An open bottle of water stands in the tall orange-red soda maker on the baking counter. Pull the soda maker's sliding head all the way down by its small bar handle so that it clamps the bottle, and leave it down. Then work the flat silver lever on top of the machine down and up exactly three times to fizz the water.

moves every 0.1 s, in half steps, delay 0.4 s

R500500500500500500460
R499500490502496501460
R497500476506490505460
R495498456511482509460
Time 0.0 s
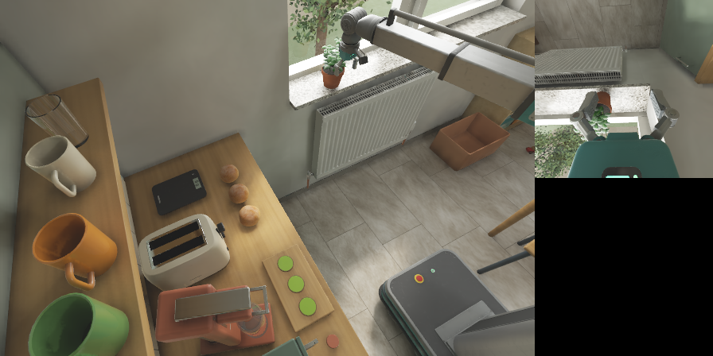C555 R563670494501600500410500457070e579621474

R493496442514476513460
R492496431517472514500
R491494426519470513500
R490492424519470513500
R490492422518470511500
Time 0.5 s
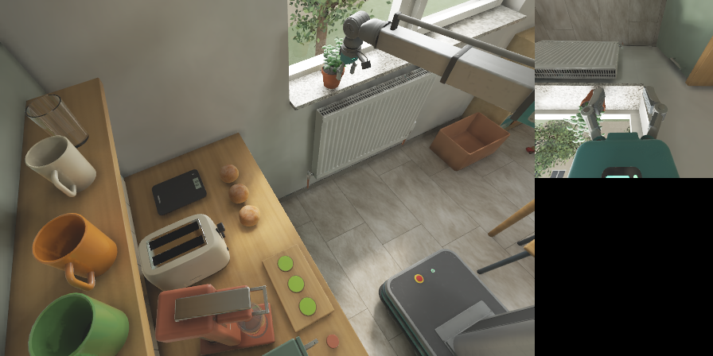C555 R562670488496600506414499449049e580621467

R490490422518468511500
R487490420518468511500
R488488418519468509500
R488488416519468507500
R487488414517468508500
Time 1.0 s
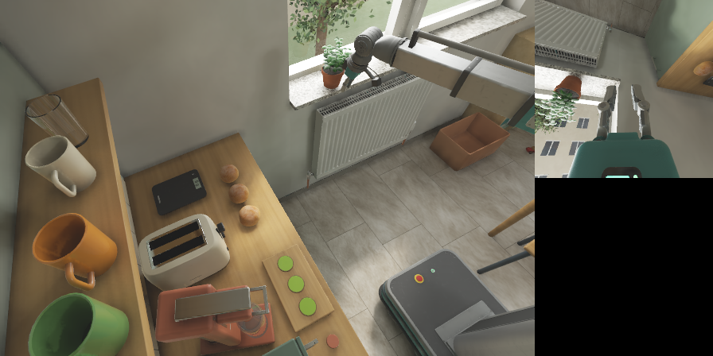C555 R559668467481596519432501427022e586621442

R487488414517466508500
R489488412516466506500
R487490408516466504500
R485494406515464500500
R484496405512464497500
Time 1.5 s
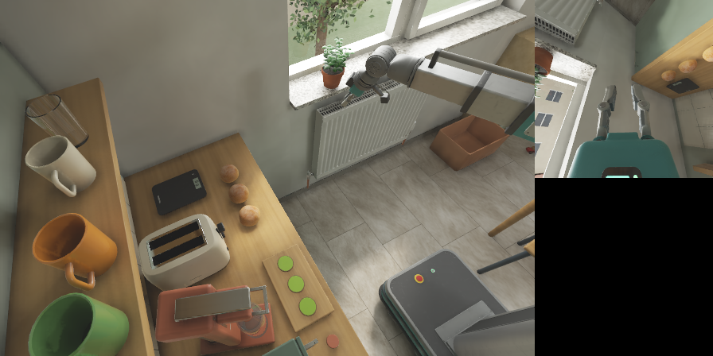C555 R555665445467590527457511411022e590621417

R484498405511464495500
R484498403511464495500
R484500403509462495500
R484500403509462495500
R484500403510464497500
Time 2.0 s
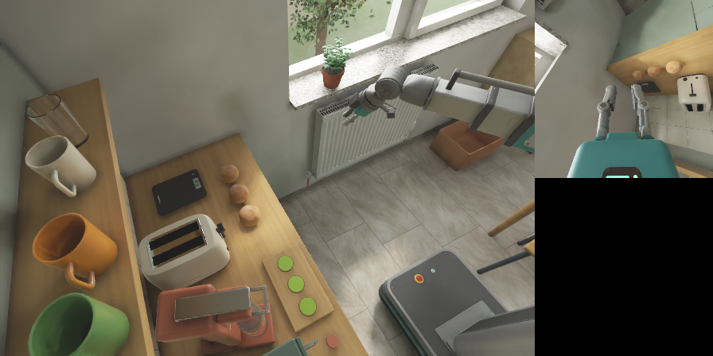C555 R551663420458587527487523404022e593621395

R483498401508462498500
R482498403506462498500
R481498406506462498500
R480498404506462500500
R479498402507462502500
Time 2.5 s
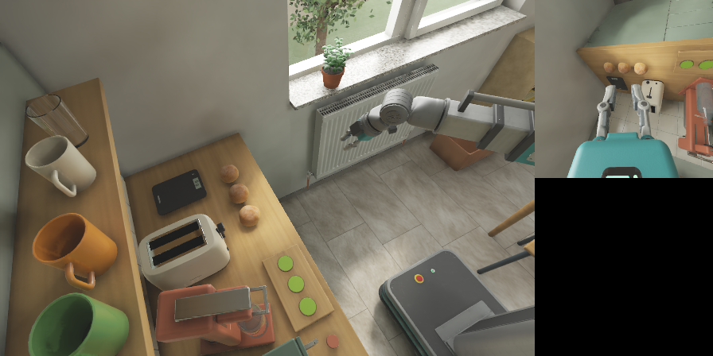C555 R546663393453586520521533408022e592621375

R480498404507462502500
R478496404509462503500
R477496407510464505500
R476496405510464505500
R474496405512464505500
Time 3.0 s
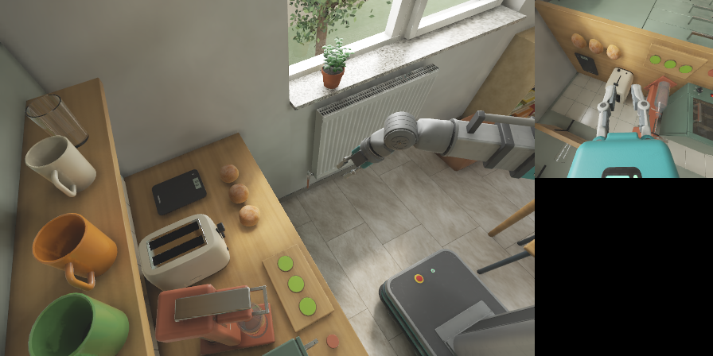C555 R540663370449586509549538422022e590621358

R474496405512464505500
R472496406514464504500
R470494407514466506500
R467494408516466506500
R467496410518466505500
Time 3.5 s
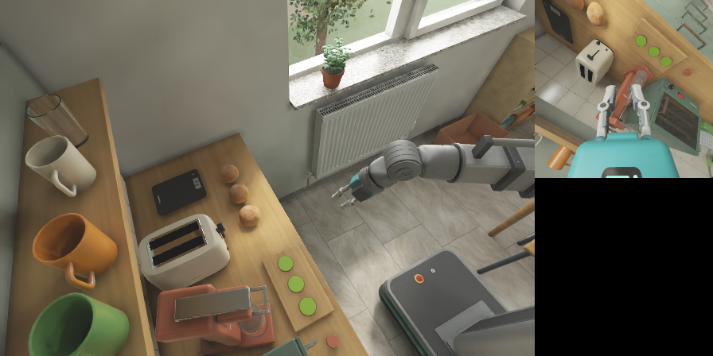C555 R533662341445583499572547450022e586621340

R463496409518468505500
R458496408517468508500
R453496412516472506500
R452498420514478504500
R451498431509484503500
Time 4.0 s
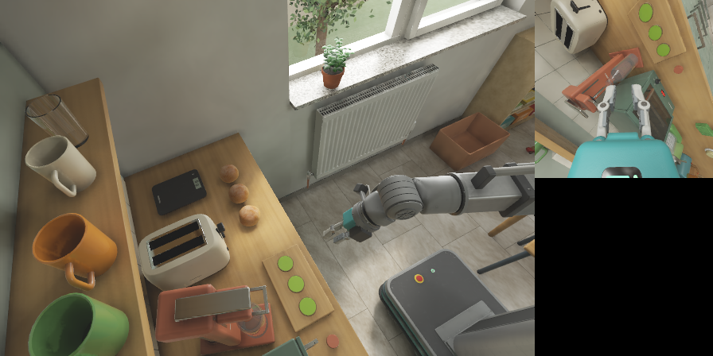C555 R524661316442582494581556483022e579621321

R452498443507490502500
R454498457505494503500
R456500469502496501500
R463500482
R472500490
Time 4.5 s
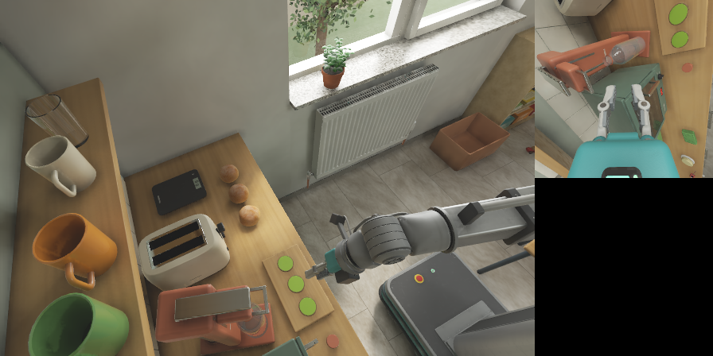C555 R511660295441580492580560507022e567621303

R484500496
hold
R500500500
hold
hold
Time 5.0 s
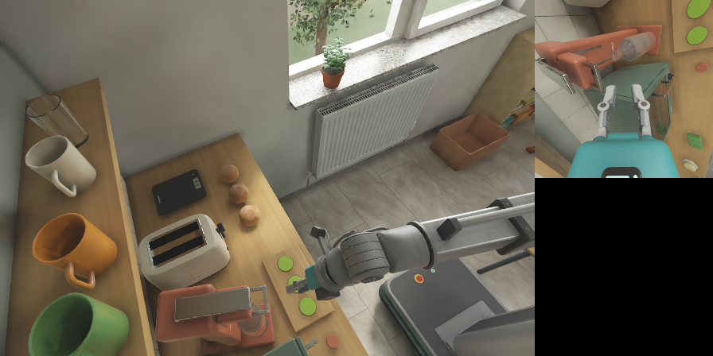C555 R501660288441580492579560510022e556621297

R489498497501500502500
R471496492499500504500
R454498486
R445502485499500498500
R446508487502500493500
R455514488502500487500
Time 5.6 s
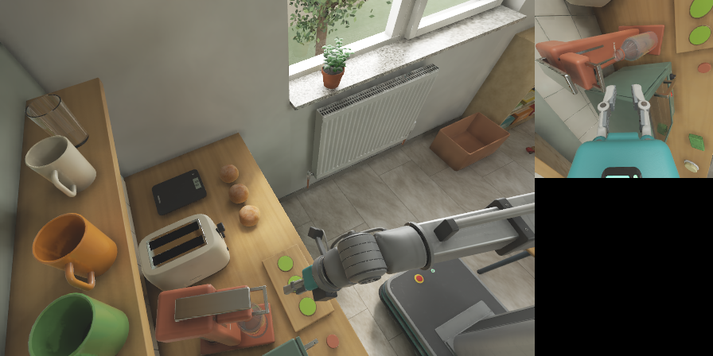C555 R500660288440580492579560510022e554621296

R469516493502500485500
R480514495502500485500
R491510498502500487500
R496506499502500491500
R498504501501500496500
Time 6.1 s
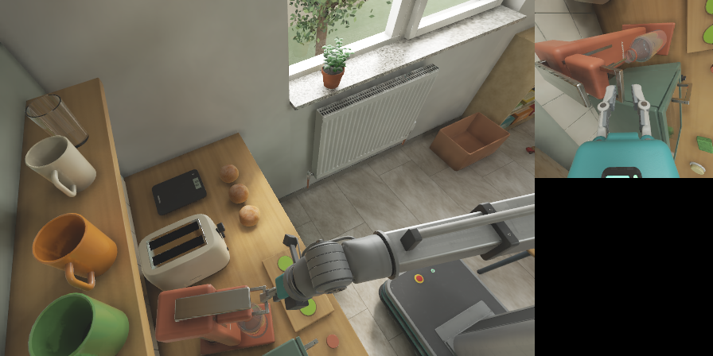C555 R486661285445583493582556511022e540621293

R500502500
hold
hold
hold
hold
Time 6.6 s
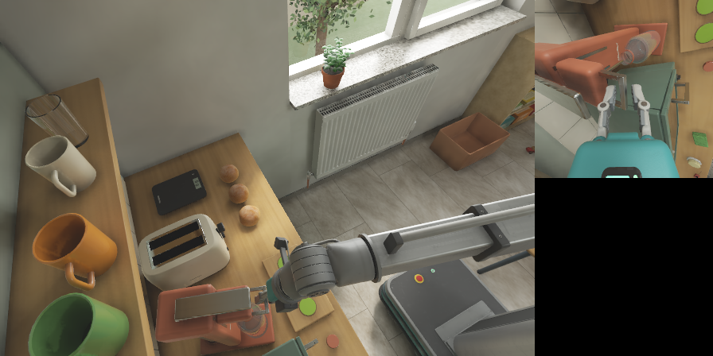C555 R484664284452587494587548511022e533621292

hold
hold
hold
R500500500500500500479
hold
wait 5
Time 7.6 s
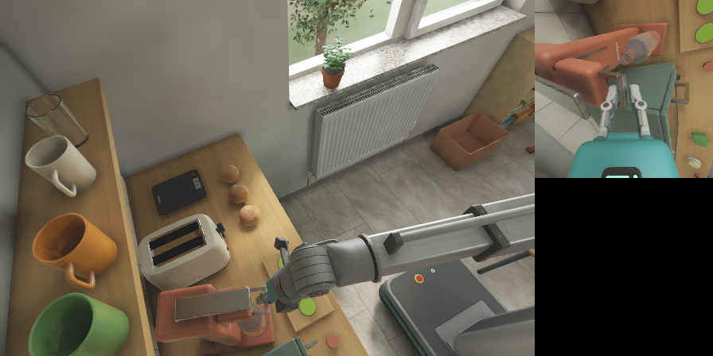C555 R484664284452587494587549511012e533621291

hold
hold
R501510502e501510502
R501526502e501524502
R501542502e501538502
R501554502e498544501
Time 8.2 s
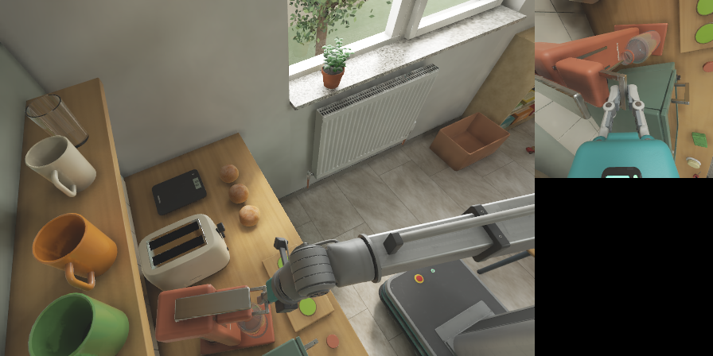C555 R484664284452587494587549512010e533621291

R501562502e494546500
R501560502e494544500
R501556502e498544501
R501556502499500502500e498544501
R501554502e501544502
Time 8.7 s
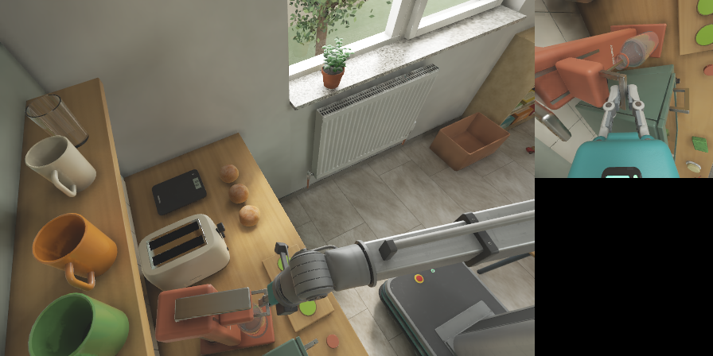C555 R484672284452588494587548512010e532628291

R501548502e502544501
R501536502e507538502
hold
R502504501
hold
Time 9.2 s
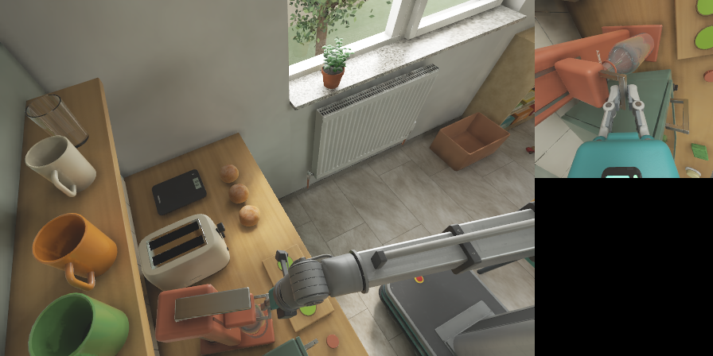C555 R484685284453588494587547512010e532641291

hold
R498500501500500500500
hold
hold
hold
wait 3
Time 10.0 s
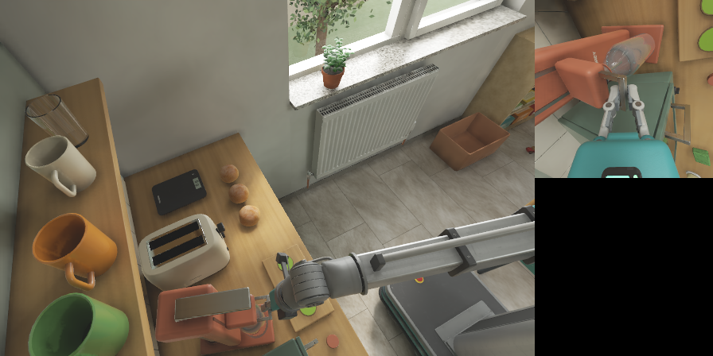C555 R483688284451587493586549512010e532646292

hold
R498500501500500500512
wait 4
R504498501499500502500
R509494502498500507500
R511486501498500515500
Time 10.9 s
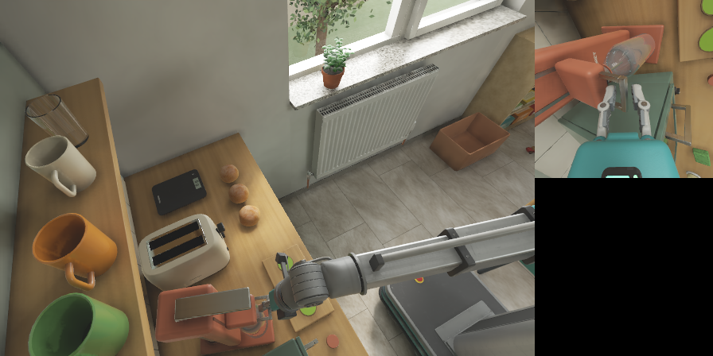C555 R483688284451587494586549512022e532646292

R511478501498500521500
R513474502495500526500
R518470503496500528500
R518470503495500526500
R515472502497500524500
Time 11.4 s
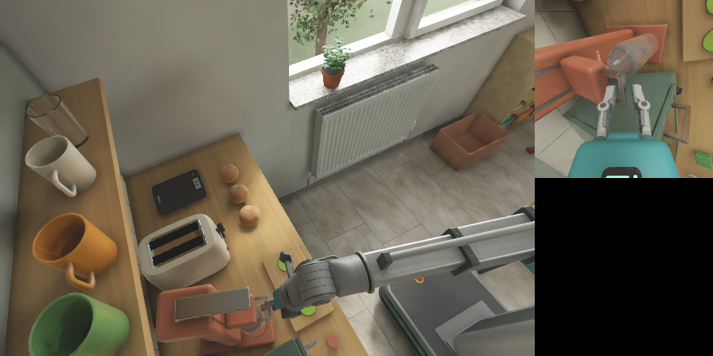C555 R485686284445583493582556511022e536646292

R513476502497502520500
R511480501498500515500
R508486500499500511500
hold
R501498502
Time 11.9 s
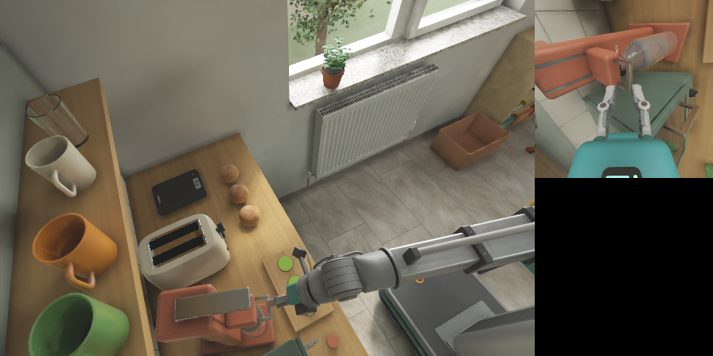C555 R489679285427568490567573509022e549646294

hold
hold
hold
hold
hold
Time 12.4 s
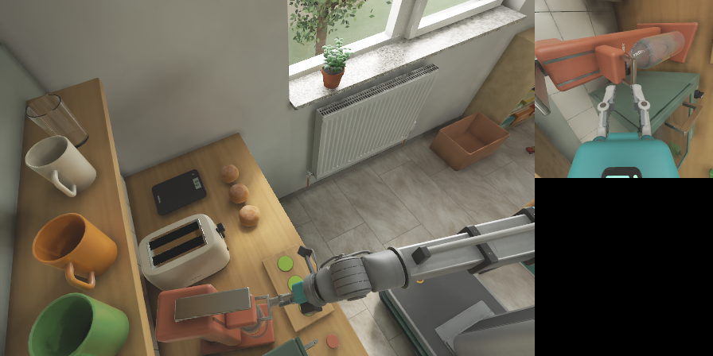C555 R490676285423563490563577509022e553646294

hold
R500498500
R500490500e500490500
R500476500e500476500
R500460500e500464500
R500450500e502456501
R500440500e504454501
R500442500e504456501
R500446500e502456501
R500446500e501456502
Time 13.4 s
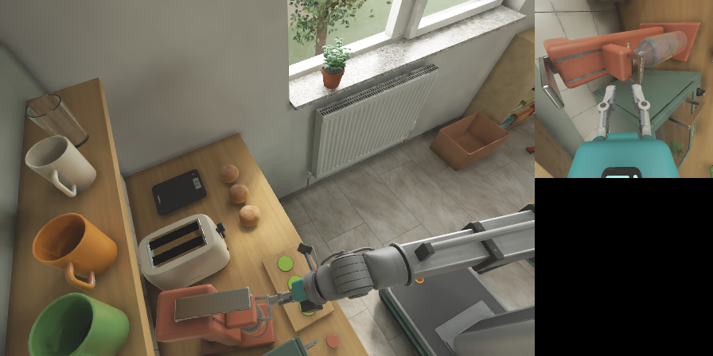C555 R490672285423563490563577509022e553641294

R500448500e501456502
R500446500e500456500
R500448500e500456500
R500450500e500456500
R500458500e496456501
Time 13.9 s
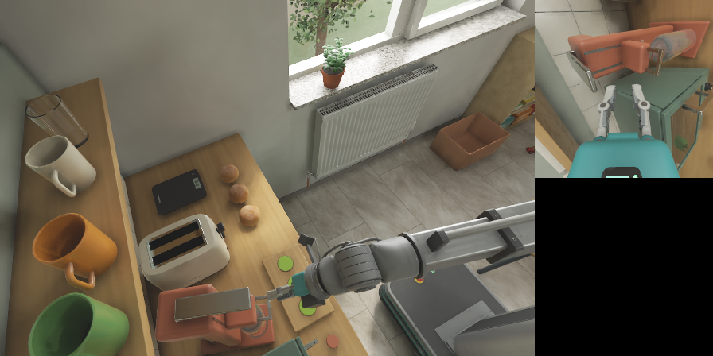C555 R490657285422562490561579508022e554628294

R500470500e496466501
R500488500499500498500
hold
hold
hold
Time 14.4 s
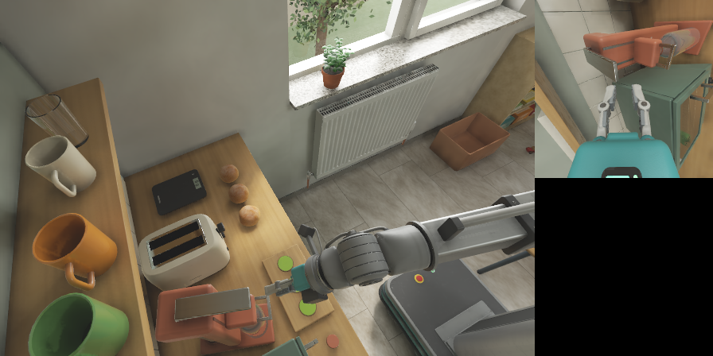C555 R490646285423563490562578509022e553616294

R498500501500500500478
R487500500
R474500497
R461500495
R454500493
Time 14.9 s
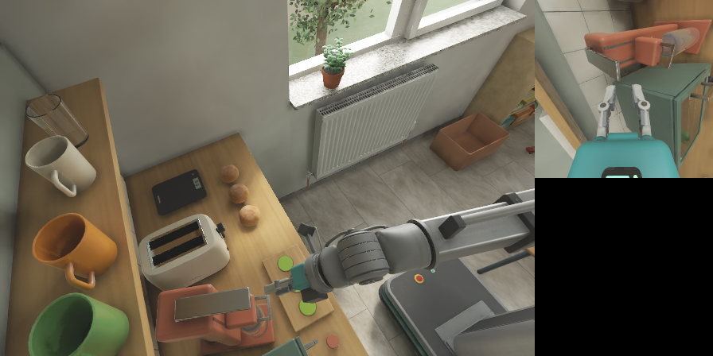C555 R490645285423563490563577508022e553614294

R452502493
R454502493499500498500
R460504493501500496500
R467506495501500496500
R478510496502500493500
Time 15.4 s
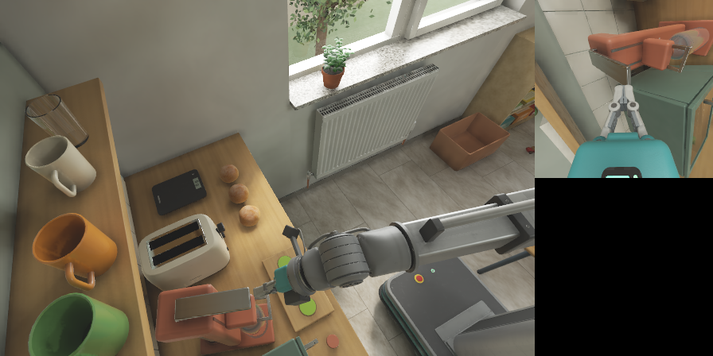C555 R481645284423564490563577508000e545614293

R489512499501500489500
R496514499502500487500
R500518500502500485500
R502520499502500485500
R502518499502500485500
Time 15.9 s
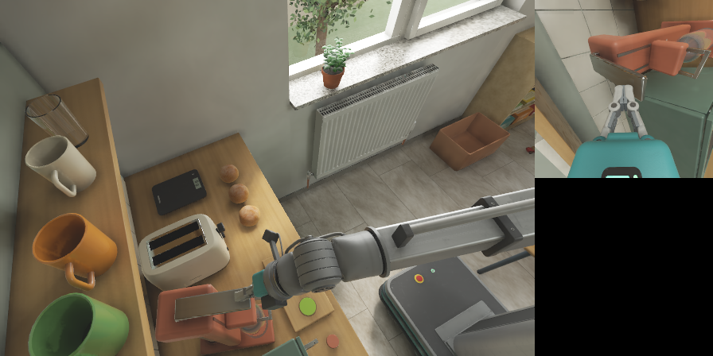C555 R472647283427567490567574509000e534614292

R500514500503500489500
R500508500502500491500
R500506500
R500506500
hold
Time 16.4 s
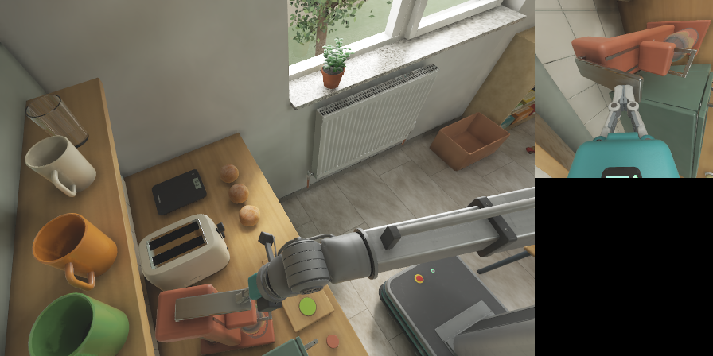C555 R472651283436576491576565510000e529614291

hold
R500498500499500504500
R500490500499500511500
R498482501499500517500
R498478501497500520500
R498480501496500516500
R498486501497500511500
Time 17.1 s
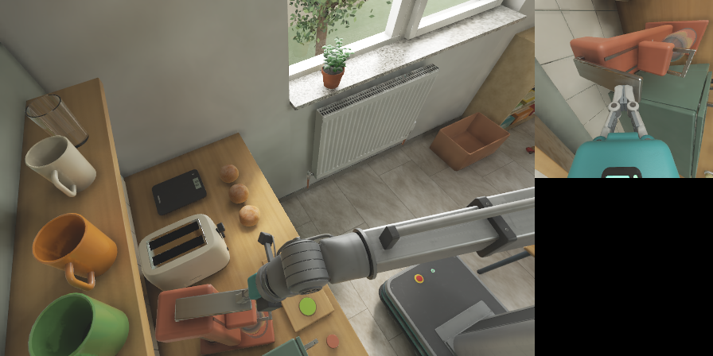C555 R472651283435576491575566510000e529614291

R500500500500500500500
R500512500503500489500
R500522500503500482500
R500522500503500480500
R502518499501500483500
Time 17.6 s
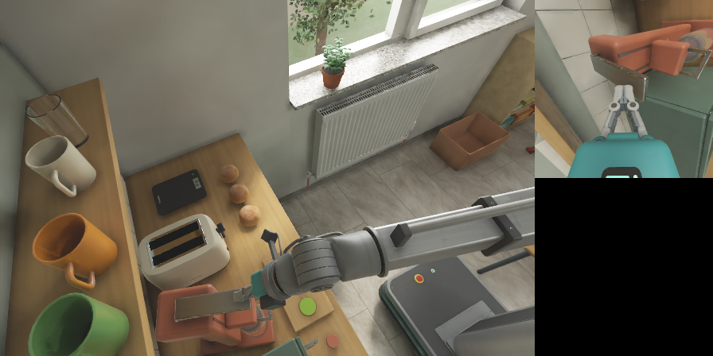C555 R472647283426567490566575509000e534614292

R502514499502500487500
R500510500
hold
R500498500499500504500
R500492500499500511500
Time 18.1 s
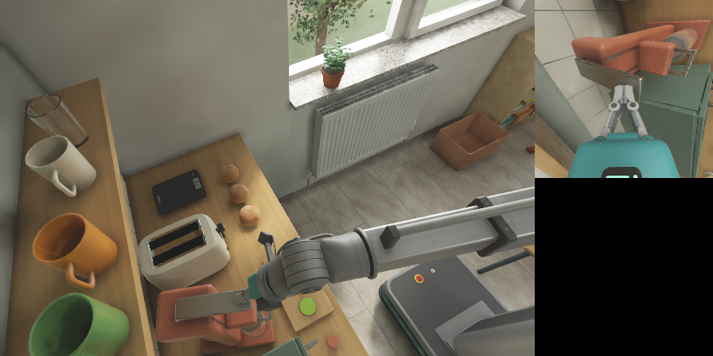C555 R472651283436576491576565510000e529614291

R500482500496500516500
R498478501497500520500
R498480501499500517500
R498486499499500511500
R500500500500500500500
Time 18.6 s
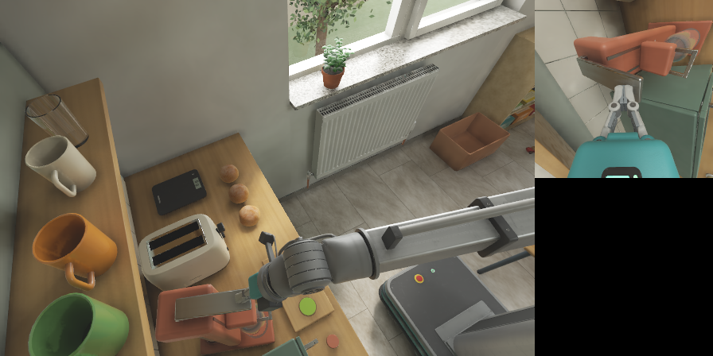C555 R472650283433574491573568510000e530614291

R502512499501500489500
R500522500501500483500
R500522500503500480500
R501518502502500485500
R501516502502500487500
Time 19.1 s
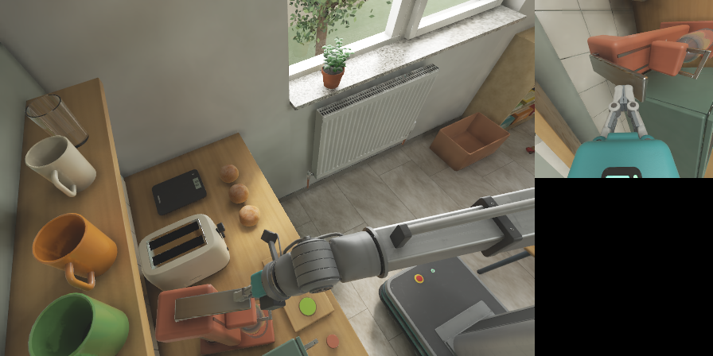C555 R472647283427568491568573509000e533614292

hold
hold
R500500500499500504500
R500490500499500511500
R498480501497500518500
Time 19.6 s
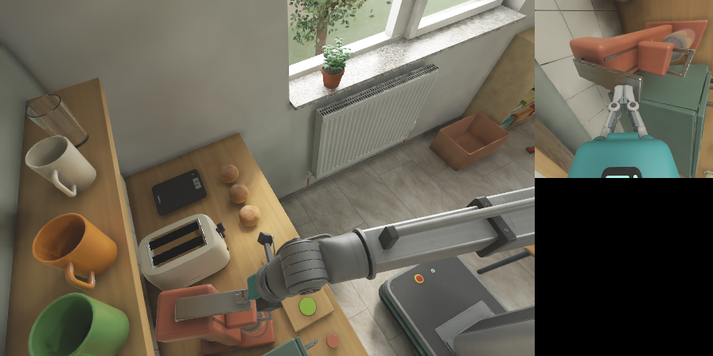C555 R472651283437577492576564510000e529614291

R498472501496500522500
R496472501497500524500
R498472501498500521500
R502480499498500515500
hold
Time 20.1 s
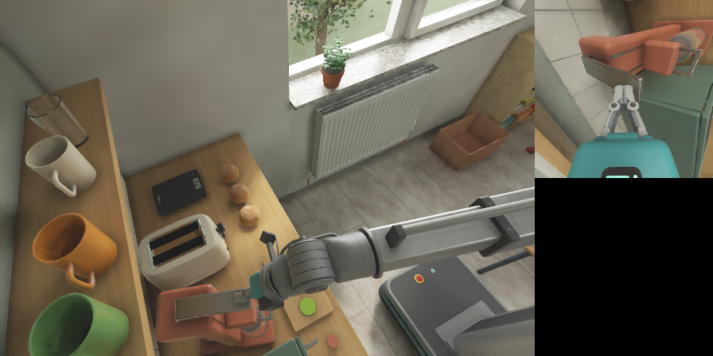C555 R472648283430571491570571509000e531614291

hold
hold
R528500504500500500540
R559500510500500500540
R587502514499500498540
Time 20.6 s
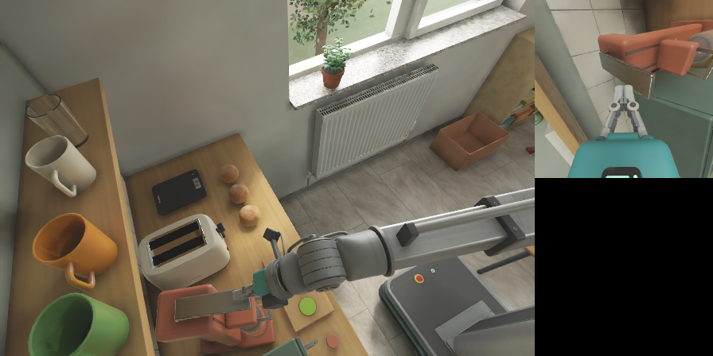C555 R472644283421561490560579508000e536614292

R596506515501500496540
R591512513502500491540
R581514512501500489540
R565518510502500487540
R553520509502500485534
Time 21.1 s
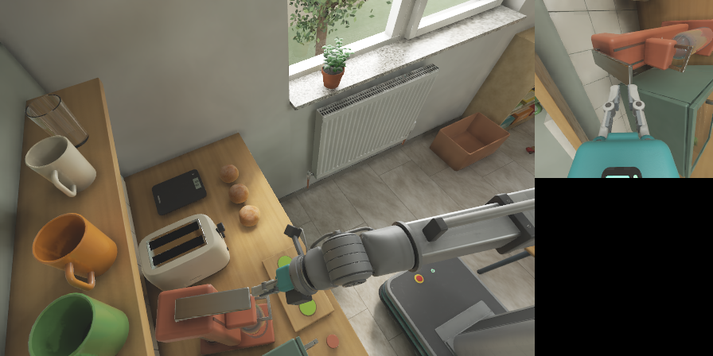C555 R483644284422561490561579508011e547614294

R537516506502500487500
R526512505501500489500
R513508502
hold
hold
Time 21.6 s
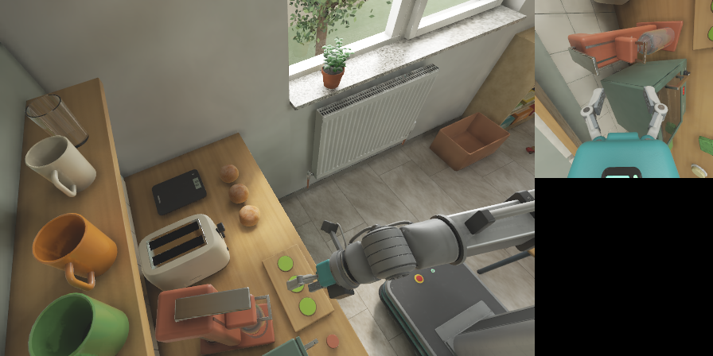C555 R504648287429570491570571509058e564614296

hold
hold
hold
hold
hold
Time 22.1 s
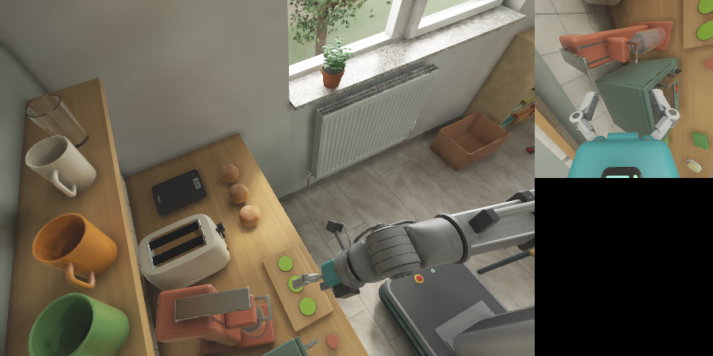C555 R507650287432573491572568509070e565614296

hold
hold
hold
hold
hold
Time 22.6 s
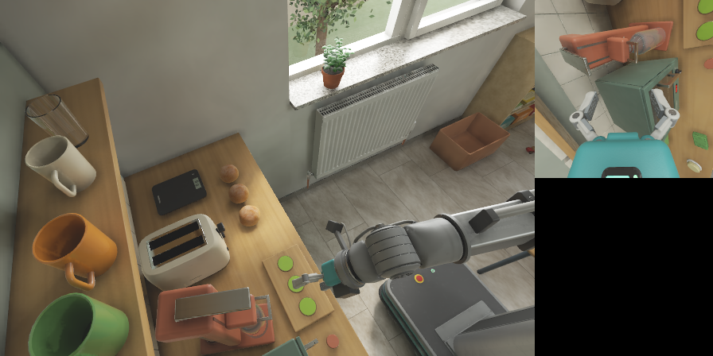C555 R507650287432573491572568509070e565614296

hold
hold
hold
hold
hold
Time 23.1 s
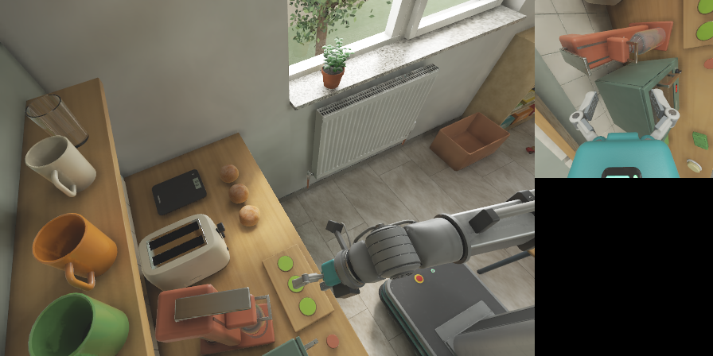C555 R507650287432573491572568509070e565614296

done
